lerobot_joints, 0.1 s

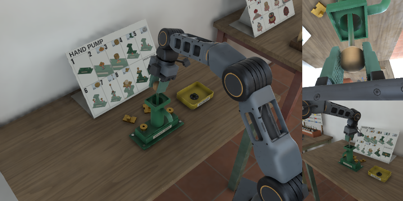R joints 30 36 70 18 77 77, 558 -218 242, 12 28 -95, -93 37 -1, 33. Torso joints 484. Camera 161 577 1009, 34 -64 -69, -88 -47 0
{"j1.pos": 29.6, "j2.pos": 36.3, "j3.pos": 69.8, "j4.pos": 18.2, "j5.pos": 76.7, "j6.pos": 77.2, "grip.pos": 35, "t1.pos": 484.4}

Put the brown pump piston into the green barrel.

{"j1.pos": 29.6, "j2.pos": 36.6, "j3.pos": 70.7, "j4.pos": 18.3, "j5.pos": 75.6, "j6.pos": 76.8, "grip.pos": 0, "t1.pos": 484.5}
